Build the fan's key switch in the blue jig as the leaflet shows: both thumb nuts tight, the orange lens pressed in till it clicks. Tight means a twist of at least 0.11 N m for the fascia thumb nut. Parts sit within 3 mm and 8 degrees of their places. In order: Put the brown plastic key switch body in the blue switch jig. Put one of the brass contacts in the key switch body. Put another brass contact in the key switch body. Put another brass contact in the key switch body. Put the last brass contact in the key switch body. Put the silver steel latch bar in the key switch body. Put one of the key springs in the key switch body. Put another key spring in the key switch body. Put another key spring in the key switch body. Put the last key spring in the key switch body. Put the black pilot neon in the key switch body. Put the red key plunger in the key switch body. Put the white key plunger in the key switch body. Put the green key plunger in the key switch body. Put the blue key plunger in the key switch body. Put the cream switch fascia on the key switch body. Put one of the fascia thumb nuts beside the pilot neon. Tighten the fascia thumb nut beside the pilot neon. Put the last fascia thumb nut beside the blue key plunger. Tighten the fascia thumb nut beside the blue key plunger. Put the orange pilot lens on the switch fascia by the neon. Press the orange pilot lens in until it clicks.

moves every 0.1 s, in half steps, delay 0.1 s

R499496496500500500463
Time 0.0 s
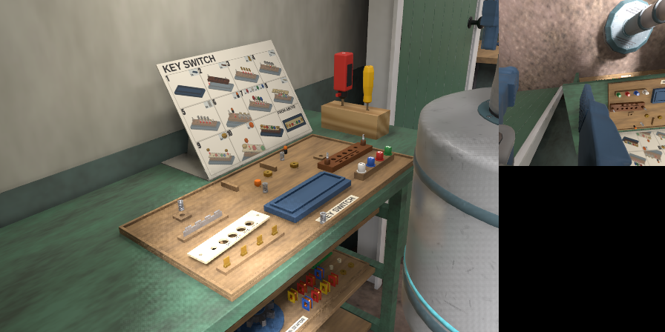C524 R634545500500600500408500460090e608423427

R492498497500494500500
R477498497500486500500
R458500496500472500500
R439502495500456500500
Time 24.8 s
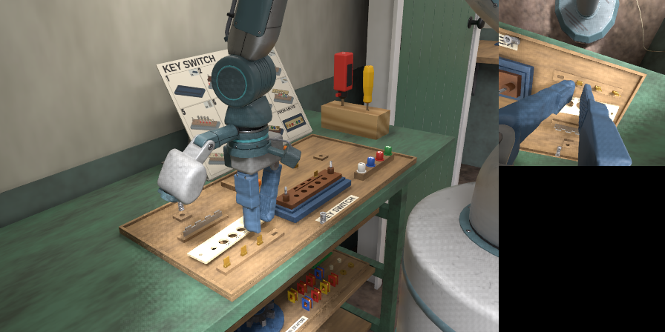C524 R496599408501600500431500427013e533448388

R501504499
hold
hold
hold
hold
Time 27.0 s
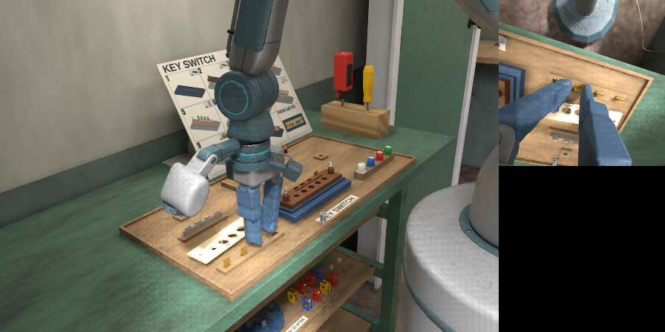C524 R497605408500600499431499427018e528452390

R504506501
R503504500
hold
hold
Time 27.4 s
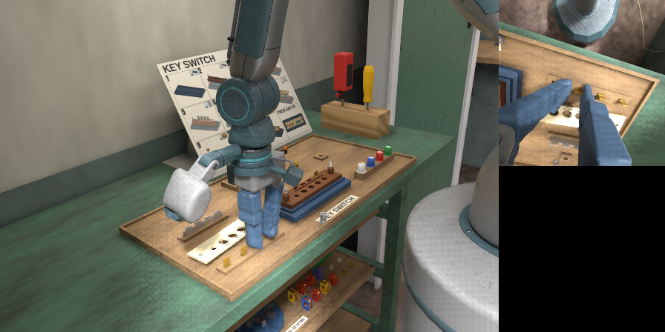C524 R497606408499600499431499427018e527453392

R501500499500500500488
hold
hold
hold
hold
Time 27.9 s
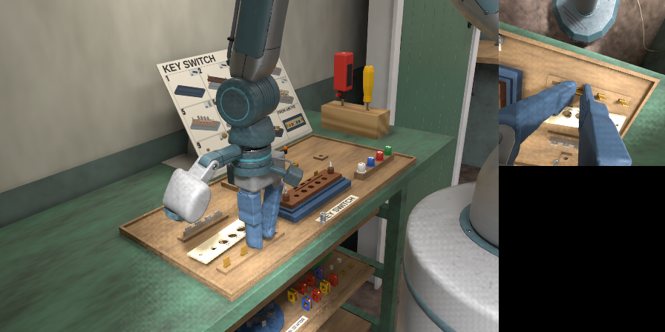C524 R497606408500600499431499427010e527453391

hold
R501492499
R501480499
R504458501
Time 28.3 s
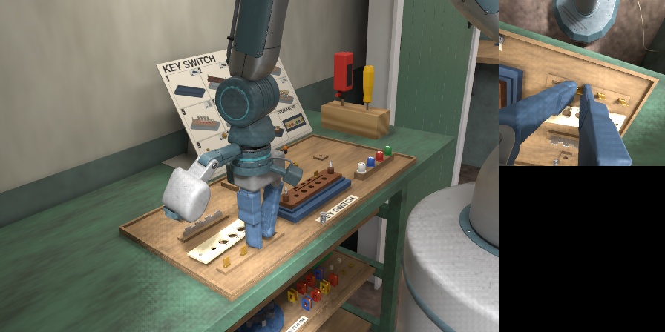C524 R497606408500600499431499427010e527453391

R508438509
R522434532
R541448566
R558464597
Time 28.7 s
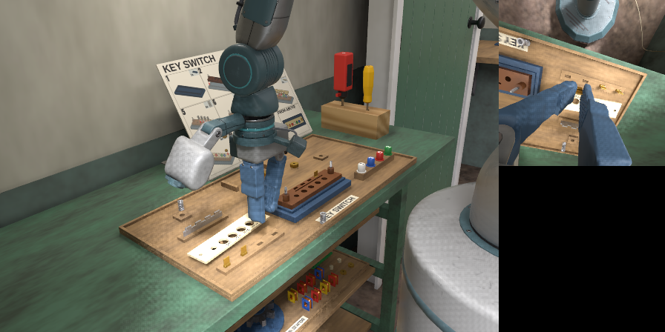C524 R500594413499600499432499427010e536446389

R567474613
R569480614
R567482613
R563490606
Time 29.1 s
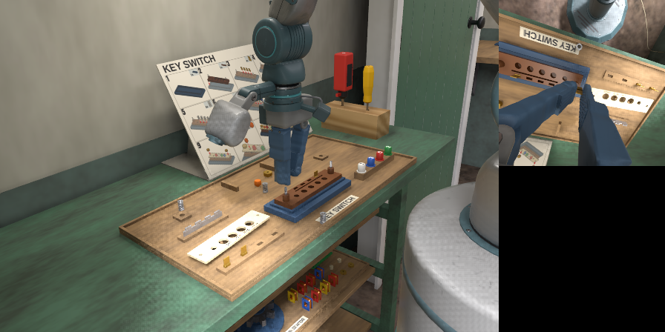C524 R513589436499600498432497427010e548444398

R556500593
R544514571
R529530547
R515534524
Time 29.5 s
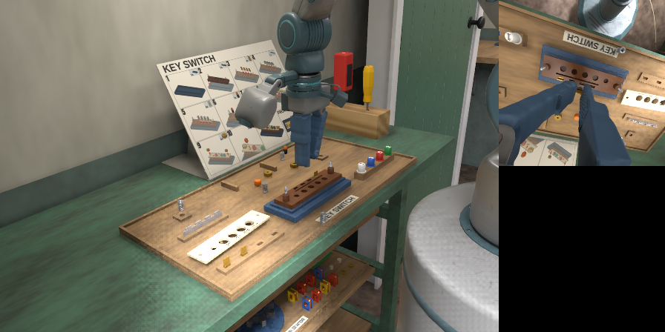C524 R524590454499600498431498427010e553447407

R506528509
R501516501
hold
hold
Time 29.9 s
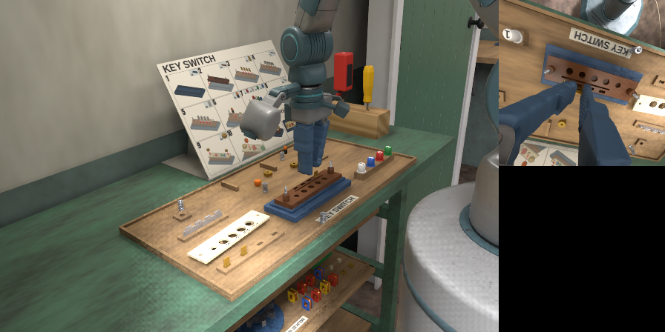C524 R525596456500600499431499427010e552451413

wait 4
R500498497
hold
hold
hold
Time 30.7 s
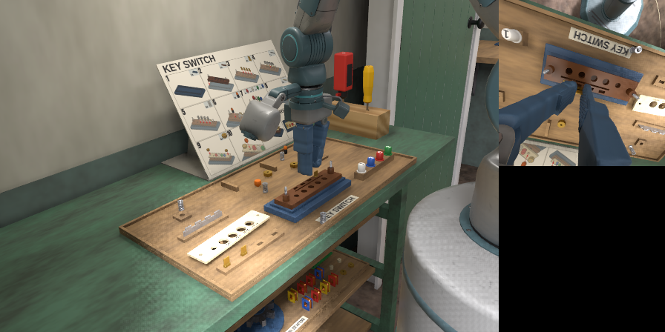C524 R525596456500600499431499427010e552451413

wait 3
R501504501503500497500
R501510501506500494500
R500512500
R501510499503500497500
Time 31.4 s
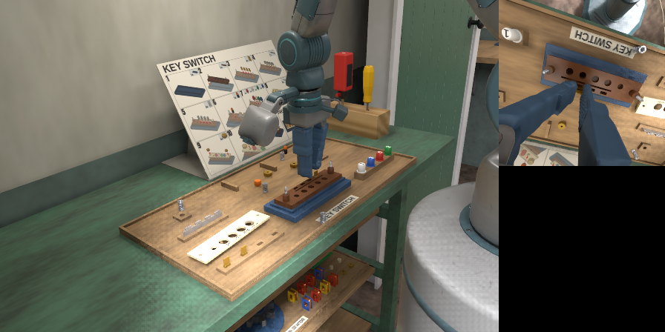C524 R525597457502600501431502427010e550451413

R501506499
R501504499
R501502499
R500502497499500501500
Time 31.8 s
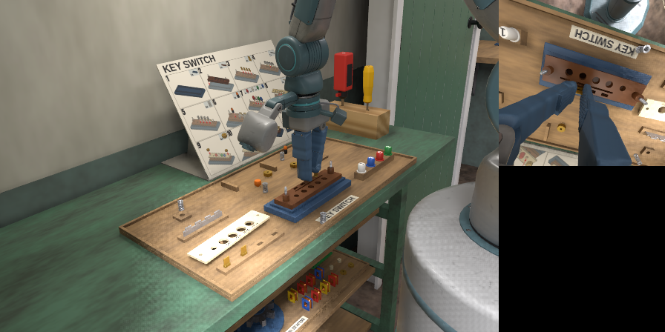C524 R525599457503600502431503427010e549453414

R500502497496500504500
R501502499497500506500
R501500499499500504500
R501498499
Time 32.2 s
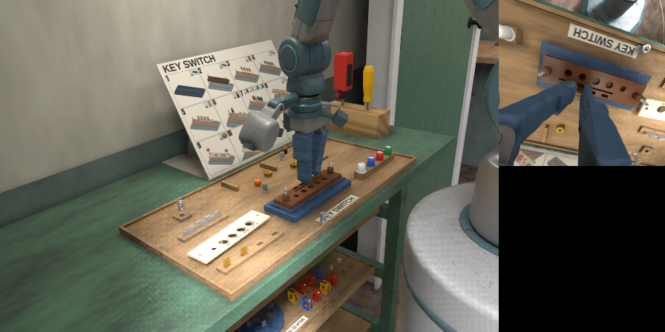C524 R525600457500600500431500427010e550453415

hold
hold
R501498499500500500510
R501498499500500500503
R501490499
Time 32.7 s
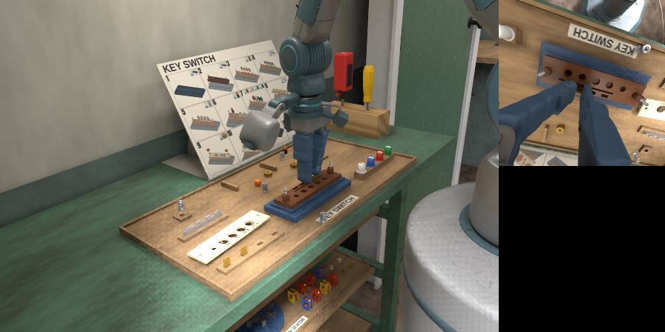C524 R525600457500600500431500427013e550453415

R501486499
R497470494
R493450484
R479452461
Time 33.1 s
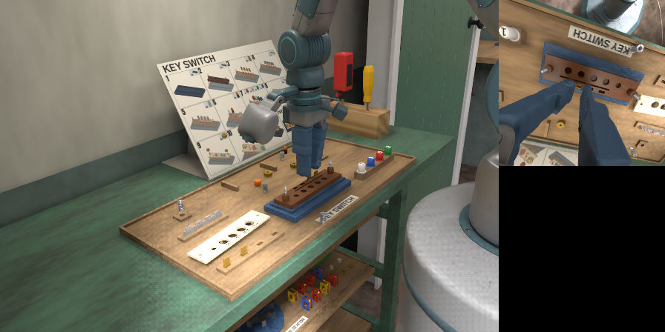C524 R524595456500600500431500427013e551451413

R462470431
R445490409
R437500397
R434506391
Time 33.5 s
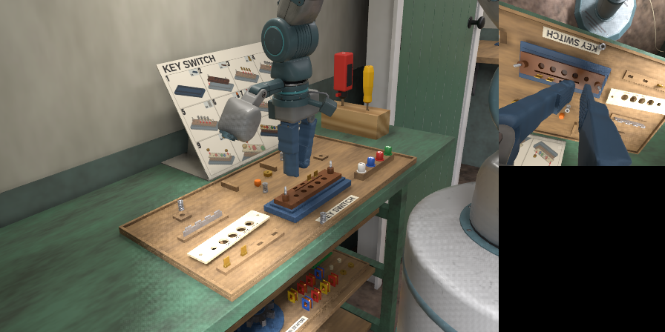C524 R515590441500600500431500427013e549446403

R433506390
R435508393
R441508399
R448512409
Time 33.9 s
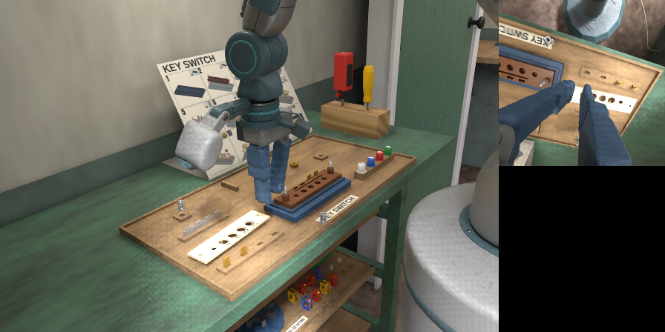C524 R500592418501600501431501427013e540445392

R455516421
R463522439
R474526456
R485526473
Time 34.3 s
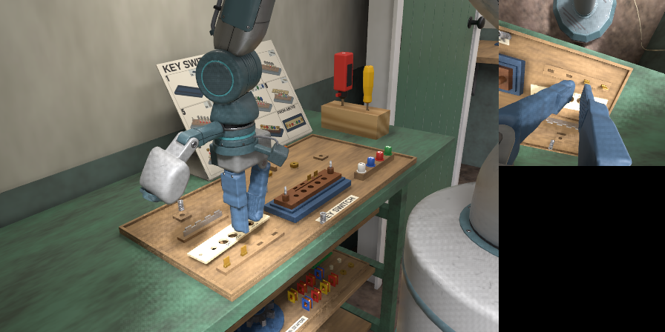C524 R491596403501600501431501427013e532447384

R495520486
R500512494499500501500
hold
hold
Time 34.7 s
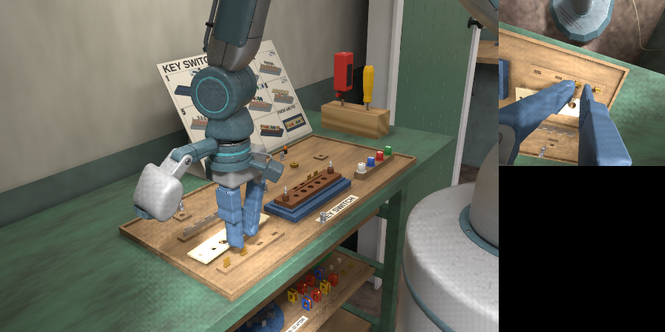C524 R490600400500600500431500427013e528450384

hold
hold
hold
R503498500
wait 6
R504506499500500500504
R504514499
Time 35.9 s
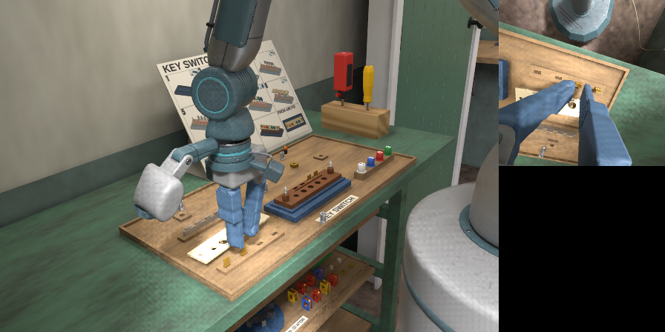C524 R490600400500600500431500427013e527450384

R503518497
R501518499
R504514499
R504510501
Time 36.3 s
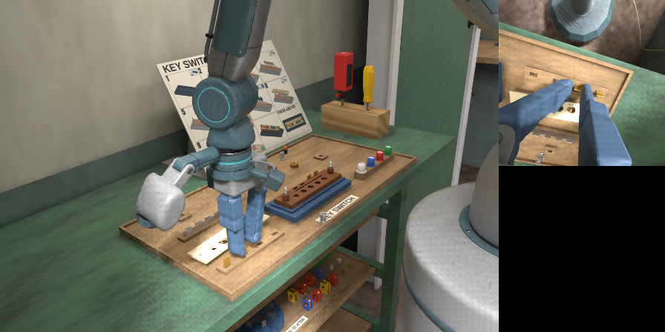C524 R490604400501600499431500427017e525453385

R504506501
R503504500
hold
hold
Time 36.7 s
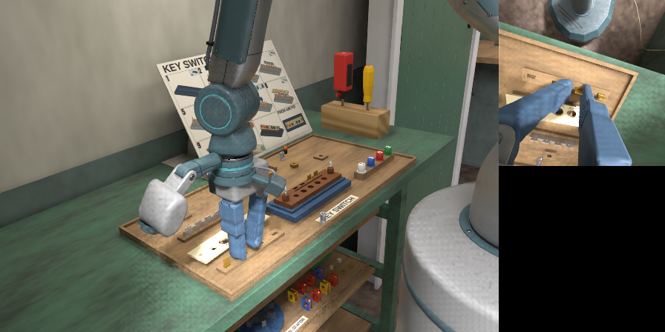C524 R490606401500600500431500427017e523454386

R501500499500500500489
hold
hold
hold
hold
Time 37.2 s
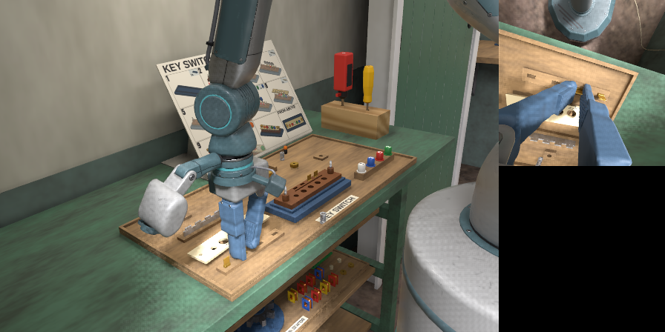C524 R490606400500600500431500427010e523454386

hold
R503494500
R503482500
R504464499
R504446501
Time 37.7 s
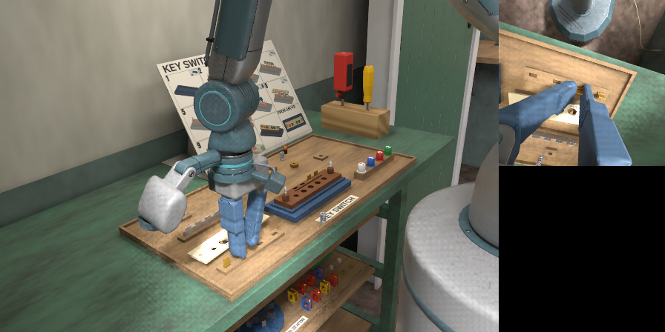C524 R490604401500600499431500427010e524453386

R517440520
R533446551
R550458580
R561470597
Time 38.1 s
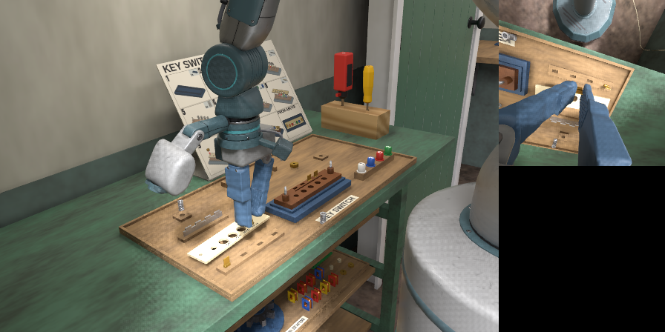C524 R495593408500600499431499427010e534446385

R565478604
R566484606
R565486604
R562488602
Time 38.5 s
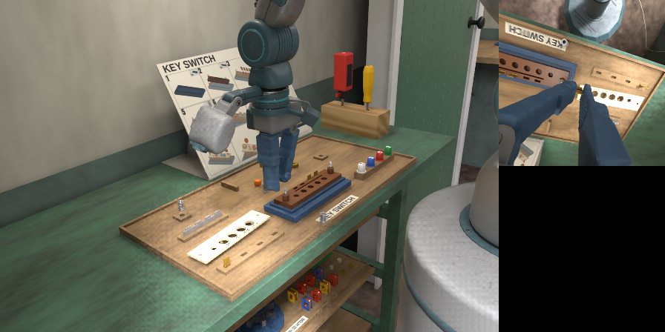C524 R508589430500600498431498427010e545444394

R556494590
R547506577
R536520557
R523532536
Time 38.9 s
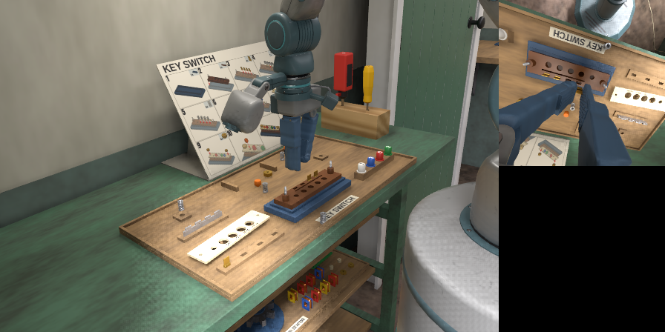C524 R519589448500600499431499427010e551446404

R511532517
R504524504
R501512499
R501504499
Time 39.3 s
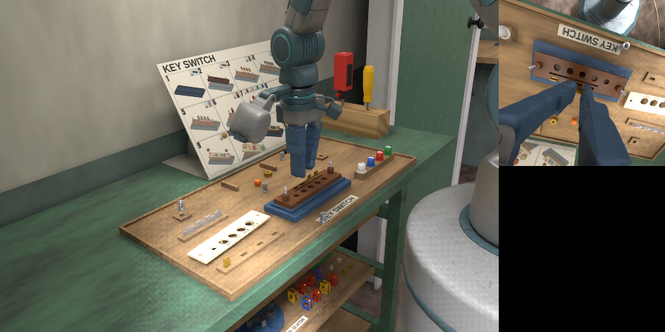C524 R521595452500600499431500427010e549450410

hold
hold
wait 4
R501504499501500499500
R500510497504500499500
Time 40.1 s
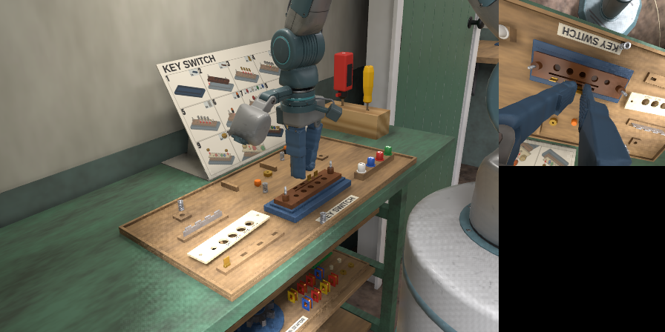C524 R521596452500600499431500427010e549450410

R499512499504500499500
R501510499
R503508500501500499500
R501504499
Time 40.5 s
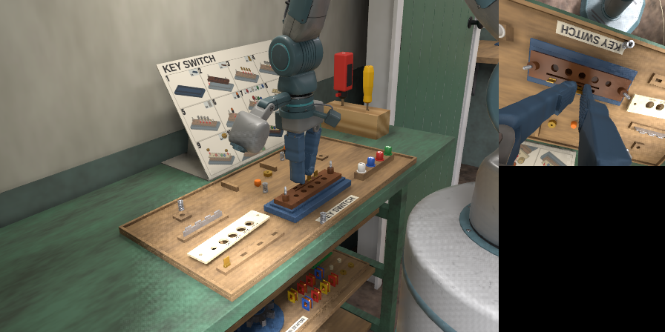C524 R521598452502600502431502427010e547452411

R500502497500500500500
R500502497499500501500
R501502499496500504500
R501502499496500504500
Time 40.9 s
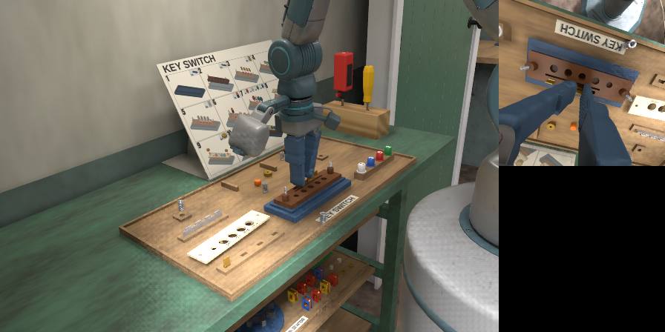C524 R521600452502600501431502427010e547452412

hold
hold
hold
hold
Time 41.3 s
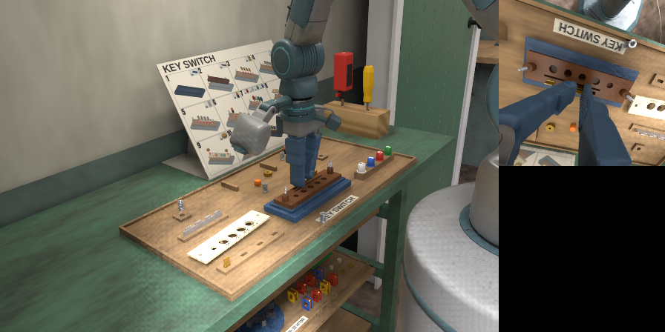C524 R520600452500600499431500427010e547453413

R501496499499500501510
R501496499499500501503
R501496499
R500486497
R499478496
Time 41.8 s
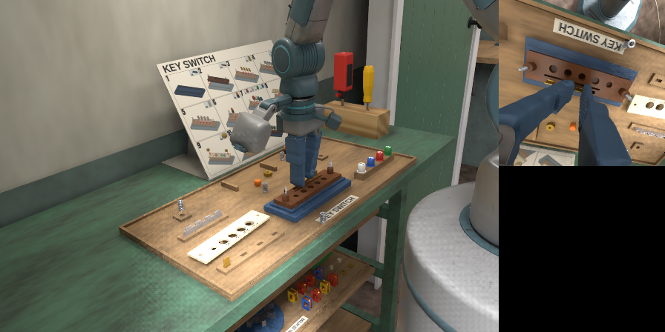C524 R520599452499600499431499427015e548452413

R495458489
R486448474
R468460444
R449482416
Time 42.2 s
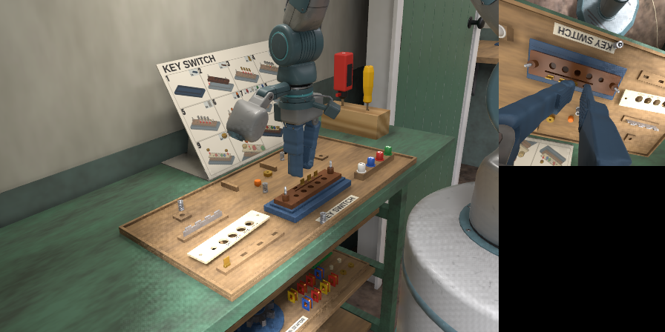C524 R519592449499600499431499427013e550448407

R437500397
R433506393500500500500
R433508390
R431510388
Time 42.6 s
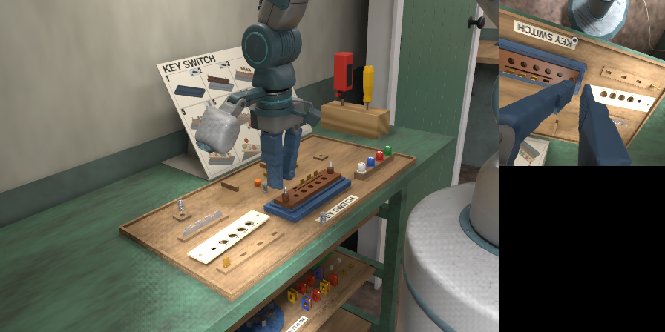C524 R506591430500600500431500427013e543445396

R434510391
R438510398
R446512413
R455514427
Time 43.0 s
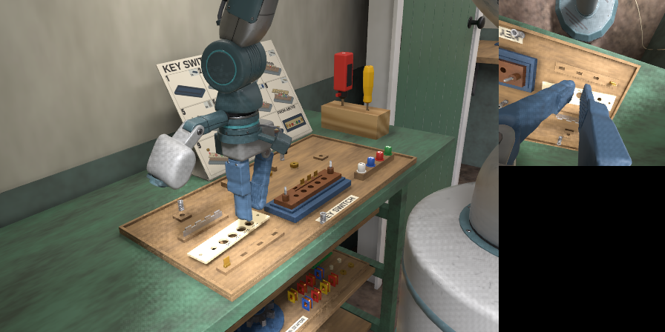C524 R492593407501600500431501427013e534446385

R464518443
R475522457
R488522476
R495516489
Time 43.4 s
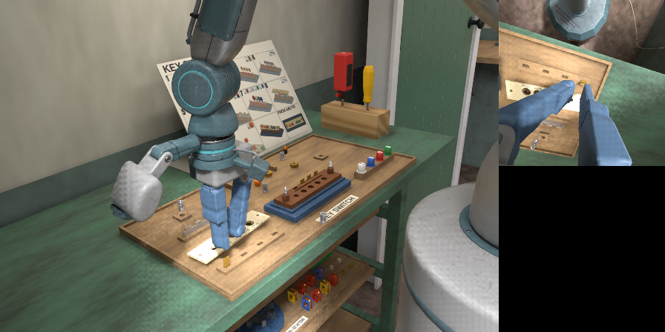C524 R484598394500600500431500427013e527449379

hold
R501500499
hold
hold
